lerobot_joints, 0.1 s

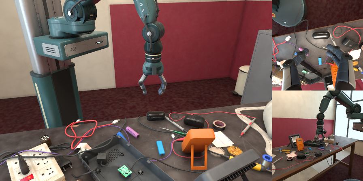R joints 6 -17 45 114 0 20 -26, 498 40 139, 0 0 -100, 80 60 0, 45, tips 0 -30 122, 10 29 123, -10 29 123. Torso joints 769. Camera 834 -552 477, -52 73 -44, 82 57 -2
{"j1.pos": 6.2, "j2.pos": -16.7, "j3.pos": 45.4, "j4.pos": 114.4, "j5.pos": -0.5, "j6.pos": 19.9, "j7.pos": -25.9, "grip.pos": 42, "thumb_x.pos": 0.0, "thumb_y.pos": -30.0, "thumb_z.pos": 122.2, "index_x.pos": 9.7, "index_y.pos": 29.0, "index_z.pos": 123.2, "middle_x.pos": -9.7, "middle_y.pos": 28.9, "middle_z.pos": 122.9, "t1.pos": 768.7}

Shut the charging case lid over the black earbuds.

{"done": true}
